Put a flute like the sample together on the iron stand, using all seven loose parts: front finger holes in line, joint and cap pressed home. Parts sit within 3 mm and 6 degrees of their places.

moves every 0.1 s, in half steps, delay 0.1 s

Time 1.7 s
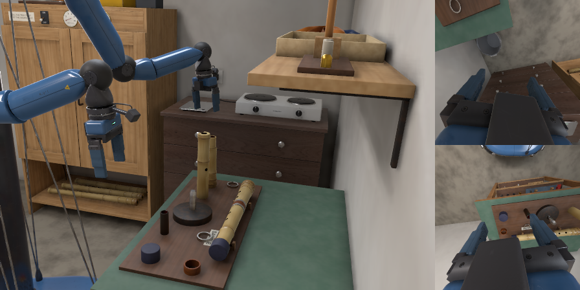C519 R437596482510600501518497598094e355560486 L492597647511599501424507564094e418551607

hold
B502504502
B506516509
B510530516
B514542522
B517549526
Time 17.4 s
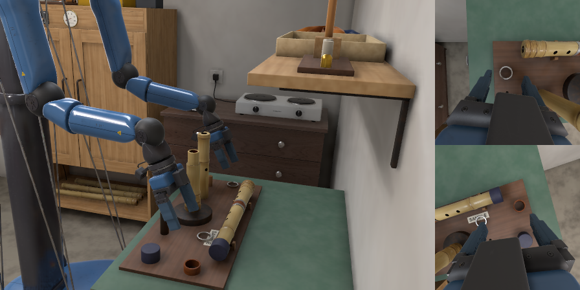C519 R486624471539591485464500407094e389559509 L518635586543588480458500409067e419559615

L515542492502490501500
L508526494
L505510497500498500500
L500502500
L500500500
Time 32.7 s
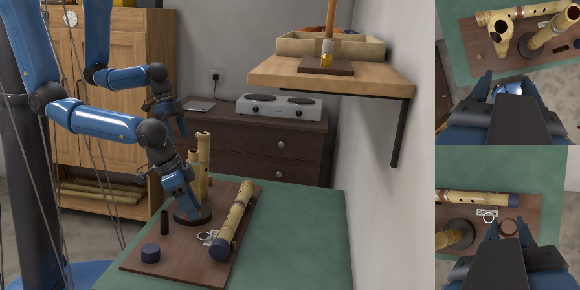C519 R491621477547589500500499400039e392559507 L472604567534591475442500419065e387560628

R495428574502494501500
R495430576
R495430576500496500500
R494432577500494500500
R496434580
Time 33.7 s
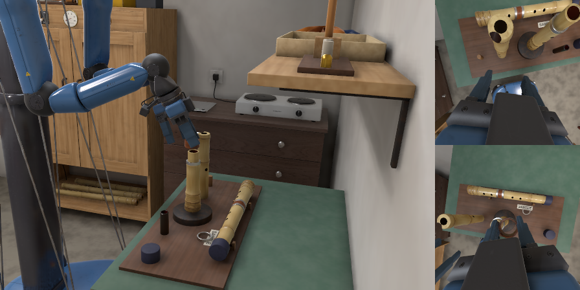C519 R488589519546589503507500400039e385560515 L472604567534591475442500419065e387560628

R502520542
R501522519
R499516504
hold
R500502500
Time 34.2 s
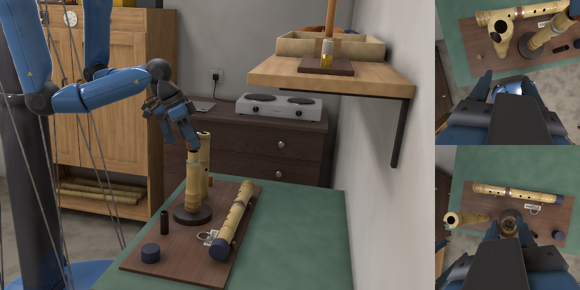C519 R489593526546589504509500400039e384560516 L472604567534591475442500419065e387560628

hold
hold
R500498500
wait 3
R500502500
R500504500
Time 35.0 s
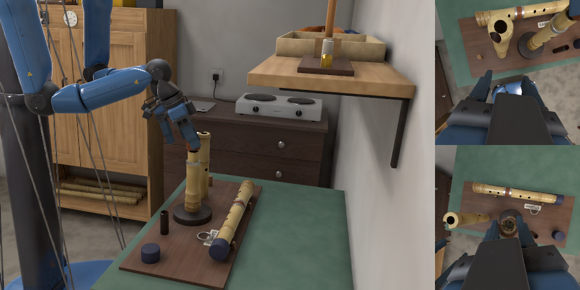C519 R489593526546589504509500400039e384560516 L472604567534591475442500419065e387560628

R500508500
R500510500
R500510500
R500510500
R500510500
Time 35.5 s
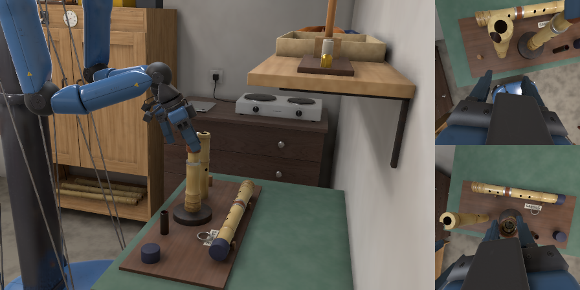C519 R489596526546589504509500400039e384560516 L472604567534591475442500419065e387560628

R499510502
R499510502
R500510500
R498510499
R498510499
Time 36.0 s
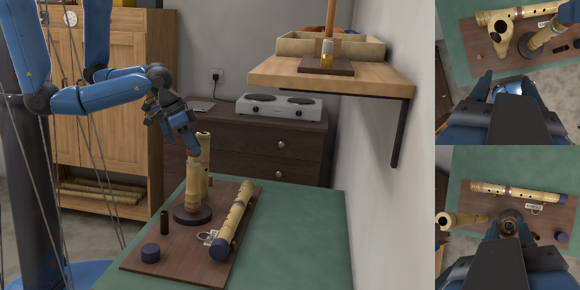C519 R489599526546589504509500400039e383560516 L472604567534591475442500419065e387560628

R500510500
R500510500
R500510500
R500510500
R500510500
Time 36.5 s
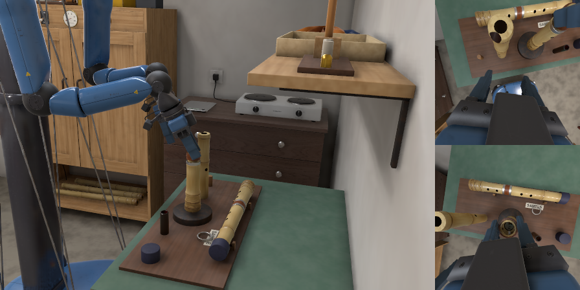C519 R489602526546589504509500400039e383561516 L472604567534591475442500419065e387560628

R500510500
R500506500
hold
hold
R500500500
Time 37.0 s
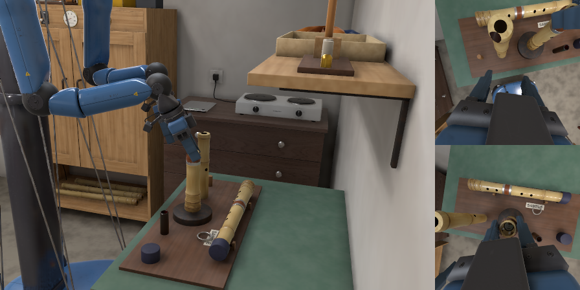C519 R489603526547588504509500400039e383561516 L472604567535591475442500419065e387560628

hold
hold
hold
R500500500500500500528
hold
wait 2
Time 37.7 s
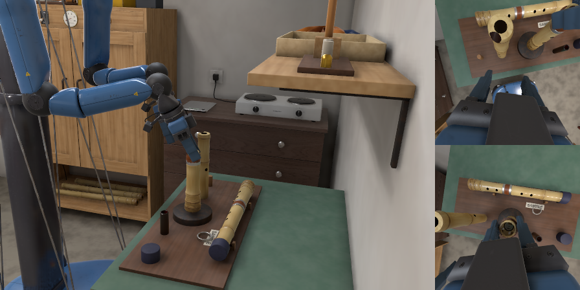C519 R489603526546589504509500400039e383561516 L472604567534591475442500419065e387560628

hold
hold
hold
hold
R516490502501502498500
R531480501501504498500
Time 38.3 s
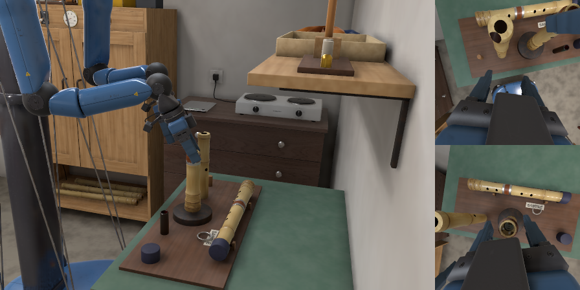C519 R489603526546589504509500400067e383561516 L472604567534591475442500419065e387560628

R545470494501506498500
R552462484501508498500
R537466465501508498500
R518478445499510498500
R500502427499512498500
